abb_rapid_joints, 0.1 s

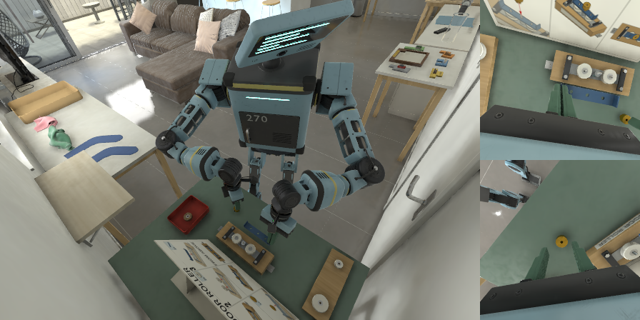R joints 80 27 -83 107 -111 93 -47, 401 -84 60, 1 -1 -100, 82 58 0, 45. L joints 74 27 -66 94 -128 84 34, 547 97 96, 33 -15 -93, -41 -91 0, 2. Torso joints 498. Base. Camera 891 150 877, -65 -25 -72, -27 96 -9
T_ROB_R: MoveAbsJ [80.0,27.1,-82.9,107.1,-110.7,93.0,-47.0], vmax, fine, tool0;
T_ROB_R: g_MoveTo 45.4;
T_ROB_L: MoveAbsJ [73.8,26.5,-65.7,94.1,-127.5,83.7,34.5], vmax, fine, tool0;
T_ROB_L: g_MoveTo 1.9;
Set_torso [497.5];
Set_base [0.0,0.0,0.0];

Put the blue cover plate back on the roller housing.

T_ROB_R: MoveAbsJ [82.3,27.2,-85.6,107.0,-109.0,91.1,-70.8], vmax, fine, tool0;
T_ROB_L: MoveAbsJ [75.8,19.5,-66.7,85.1,-128.7,82.1,33.2], vmax, fine, tool0;
T_ROB_L: g_MoveTo 0.2;
